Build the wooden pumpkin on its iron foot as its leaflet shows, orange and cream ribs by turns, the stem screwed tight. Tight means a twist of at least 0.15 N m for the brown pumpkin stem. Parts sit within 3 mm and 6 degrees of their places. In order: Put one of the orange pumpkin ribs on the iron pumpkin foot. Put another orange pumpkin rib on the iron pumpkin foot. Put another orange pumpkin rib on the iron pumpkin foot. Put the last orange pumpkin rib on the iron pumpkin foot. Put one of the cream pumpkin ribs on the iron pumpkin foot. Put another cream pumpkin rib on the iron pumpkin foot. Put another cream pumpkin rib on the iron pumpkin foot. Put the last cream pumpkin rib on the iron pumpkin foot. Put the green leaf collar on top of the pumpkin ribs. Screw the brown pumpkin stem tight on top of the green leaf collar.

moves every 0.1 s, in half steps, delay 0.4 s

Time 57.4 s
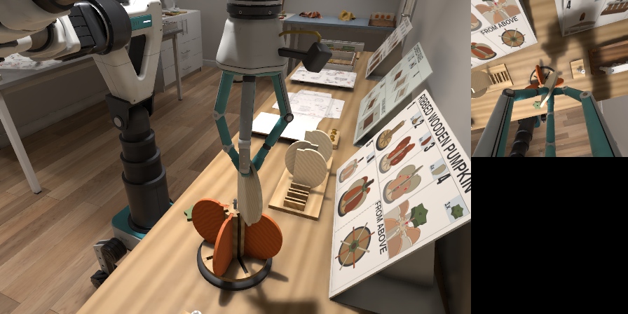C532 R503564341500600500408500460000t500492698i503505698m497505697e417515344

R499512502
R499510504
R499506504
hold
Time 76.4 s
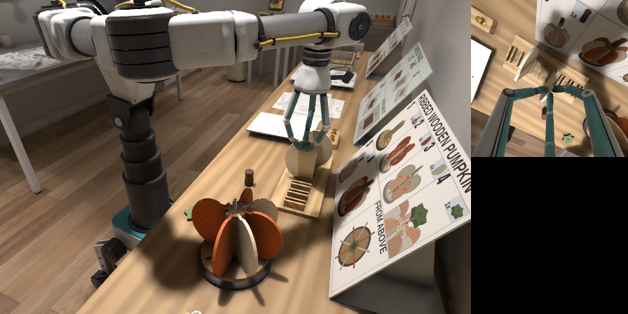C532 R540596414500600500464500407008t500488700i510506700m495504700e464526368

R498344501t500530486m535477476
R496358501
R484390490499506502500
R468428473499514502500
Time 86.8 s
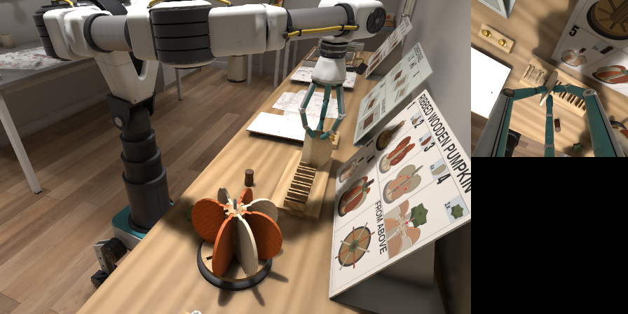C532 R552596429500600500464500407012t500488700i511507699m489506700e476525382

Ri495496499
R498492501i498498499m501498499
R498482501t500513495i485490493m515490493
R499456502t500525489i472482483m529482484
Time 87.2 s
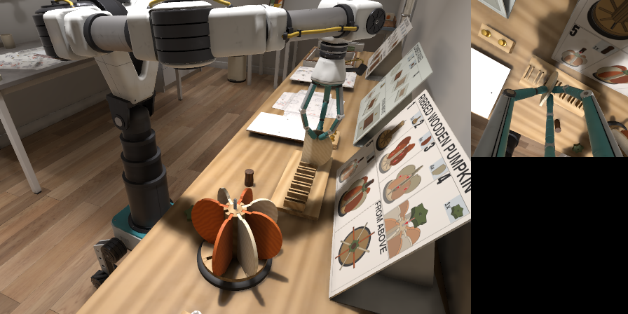C532 R552596429500600500464500407008t500489700i507506700m491506700e476525382

R499420502t500534484i463477476m536478478
R499382504t500532485i465477477m536478478
R499352504i465477477
R497346503498502499500
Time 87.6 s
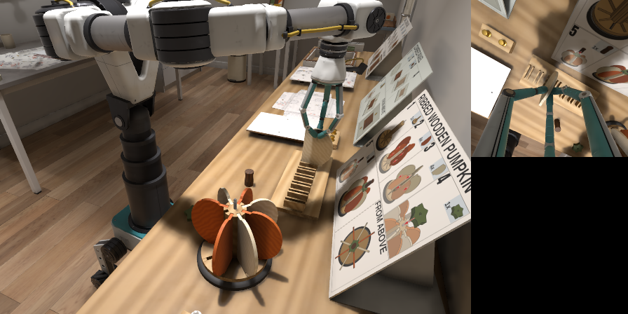C532 R552595429500600500464500407002t500490699i503504699m495504698e476525382

R496358501
R486392490500512500500
R473428470500528500500
R450462441500550500500
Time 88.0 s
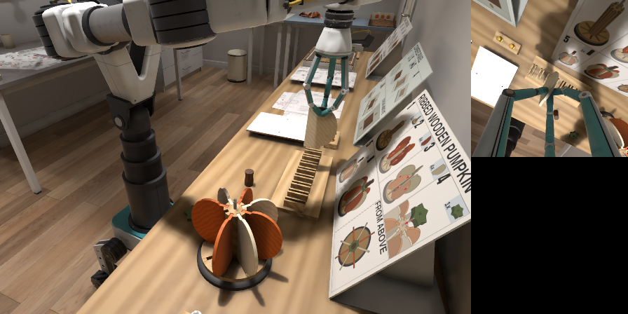C532 R553576429500600500464500407000t500491698i502504698m495504698e476517384

R426482414500574500500
R407492392500592500500
R394496378499604502500e396498395
R389498373499610502500e383498398
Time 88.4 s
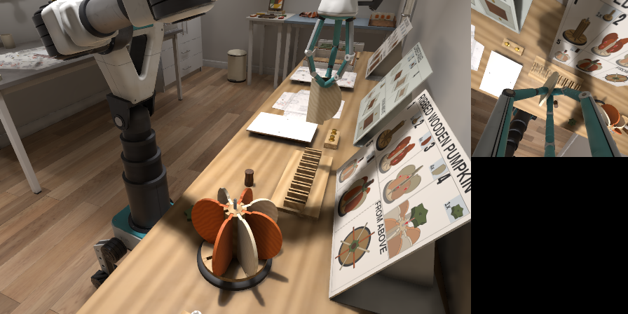C532 R550559426501600500456500410000t500491698i502504698m495504698e474507385

R388498370501612502500
R390498371499614502500
R390496371499614502500
R389496373499614502500
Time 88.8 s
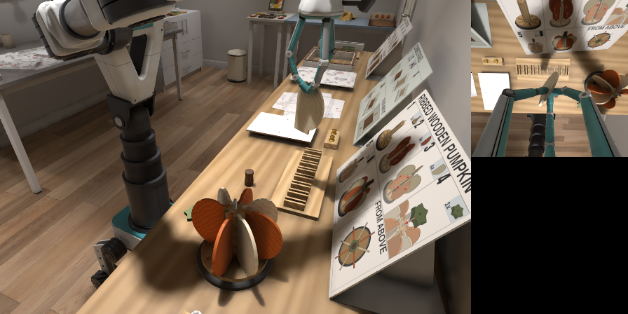C532 R536558408501600500418501443000t500491698i502504698m495504698e461507370

R387496372499614502500
R388498370499614502500
R388498370499614502500e370520459
R395498376499608502500e378516469
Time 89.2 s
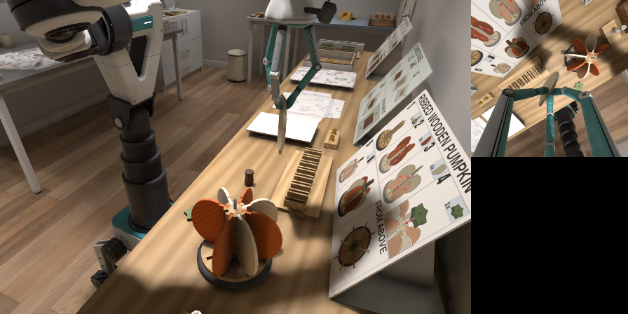C532 R518558386501600499400501503000t500492698i502504698m495504698e441507355

R404498387500598500500
R421504408499580502500
R443510435499558502500
R465516462499536502500
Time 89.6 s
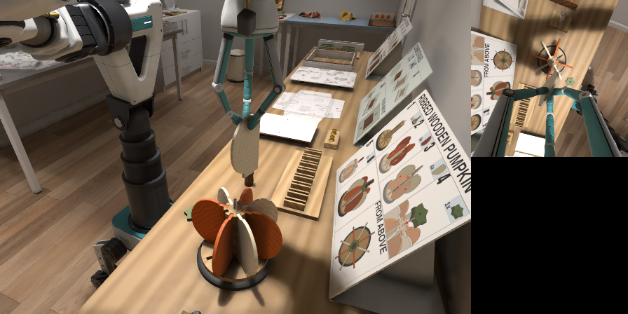C532 R500558364500600500422500562000t500492698i502504698m495504698e420510346

R484520483
R495520497
R499518504
R499512504
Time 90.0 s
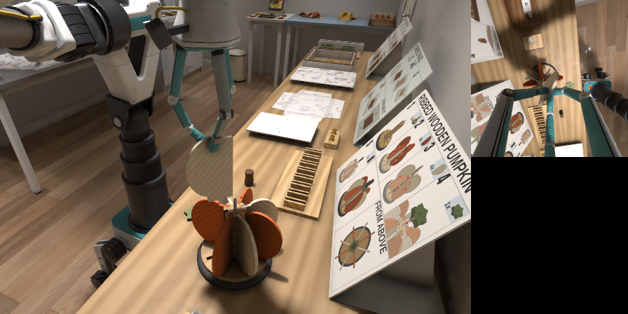C532 R488559349500600500456499590000t500492698i502504698m495504698e404512343

hold
hold
hold
hold
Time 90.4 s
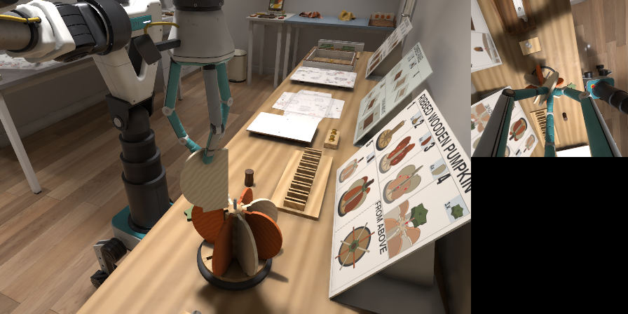C532 R487563348499600500460500592000t500492698i502504698m495504698e402514342

R499498504500496500500
R499500504500492500500
R499504504502490501500
R499506504502488499500
R499510504
R499514504
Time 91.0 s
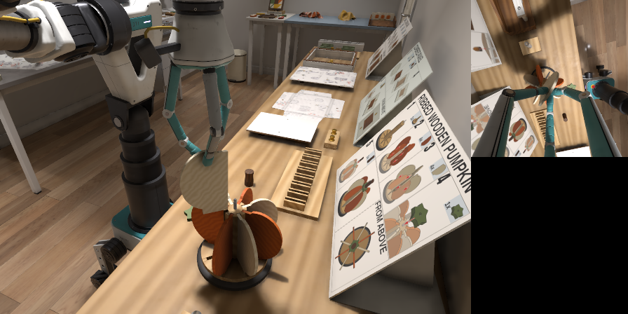C532 R487564348499600500460500592000t500492698i502504698m495504698e402515342

R499514504
R501512502
hold
hold
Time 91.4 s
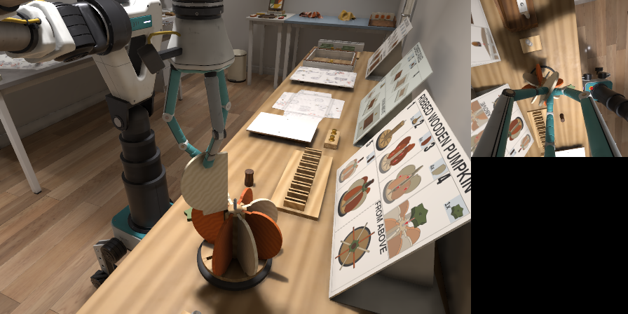C532 R487565348500600501454499589000t500492698i502504698m495504698e401516342

R499498504
hold
hold
R499510504
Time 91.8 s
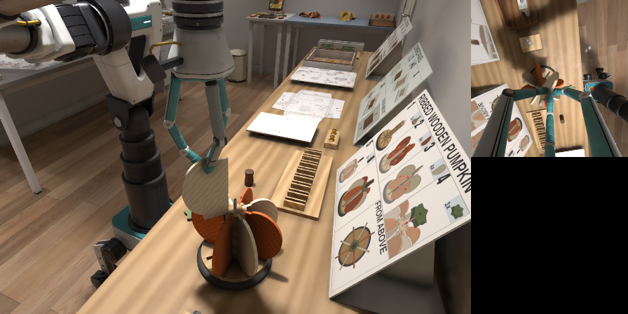C532 R487567348500600501454499589000t500492698i502504698m495504698e401517342

R499526504
R499554504
R499578502
R499596502
R499598504501500498500e487530494
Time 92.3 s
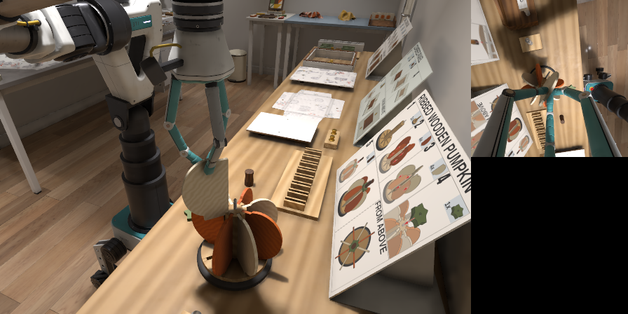C532 R487568348500600501454499589000t500492698i502504698m495504698e401517341

R501586504
R499568504
R499546504
R499530504
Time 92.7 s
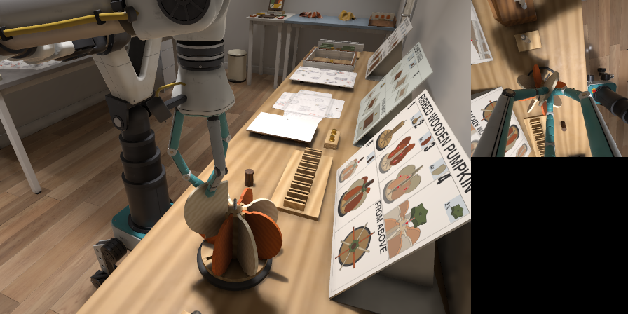C532 R487581348500600501454499589000t500492698i502504698m495504698e400521341

R499520504
R499514502
R499512502
R499508502
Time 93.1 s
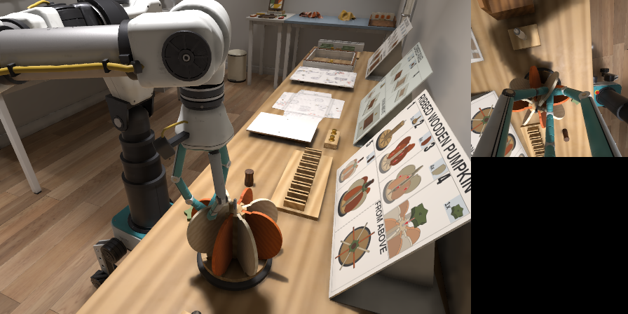C532 R487593348500600502454499589000t500492698i502504698m495504698e398524340

R499504504
hold
hold
hold
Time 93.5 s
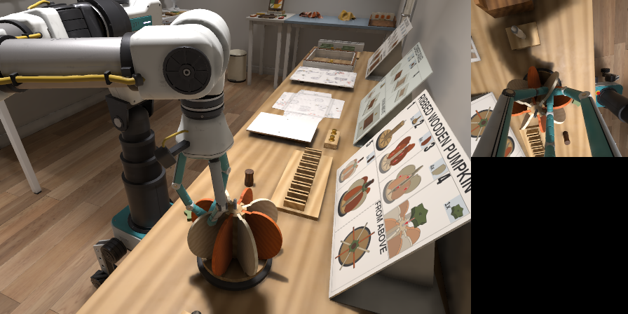C532 R487596348500600502454499589000t500492698i502504698m495504698e398525340

Rt500523490i473482484m527483485
Rt500508497i490494496m510494496
Rt500499500i501500500m499500500
Rt500499500i501500500m499500500
Rt500499500i501501500m499501500
Rt500499500i501501500m498501500
Rt500495500i506503500m494503500
